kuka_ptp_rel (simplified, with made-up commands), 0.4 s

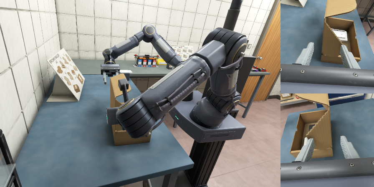R joints 20 44 19 79 31 68 -109, 544 -102 194, -3 88 -47, 100 2 -4, 58. L joints 16 39 -14 71 44 91 -121, 531 253 213, 3 -87 -49, -100 -6 5, 58. Torso joints 577. Base. Camera 598 723 516, -24 -87 -42, -97 22 10

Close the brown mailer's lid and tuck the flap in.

R: PTP_REL {A1 -0.10, A2 0.47, A3 0.00, A4 -0.36, A5 -0.10, A6 -0.13, A7 -0.01}
L: PTP_REL {A1 0.84, A2 4.31, A3 1.24, A4 -3.37, A5 0.29, A6 1.16, A7 -1.89}
L: GRIP(58.1)
